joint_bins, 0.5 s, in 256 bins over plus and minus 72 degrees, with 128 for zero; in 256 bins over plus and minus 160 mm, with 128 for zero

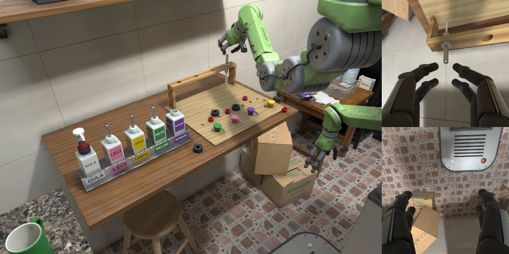R joints -3 -53 52 70 157 82 70, 251 -188 713, 0 0 -100, 0 100 0, 126, tips 18 -74 147, 18 74 147, -18 74 147, -18 -74 147. L joints -22 43 8 69 144 94 72, 760 -38 1119, 67 -12 -73, 17 98 0, 27, tips 18 21 147, 18 -21 147, -18 -22 147, -18 22 147. Torso joints 790. Base. Camera -244 773 1584, 70 -41 -58, -53 -85 -3

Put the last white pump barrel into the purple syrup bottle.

128 128 128 128 128 128 128 255 128 128 128 128 128 128 128 128 128 128 128 128 128 130 124 122 132 118 132 55 128 128 128 128 128 128 128 128 128 128 128 128 128 128 128 128
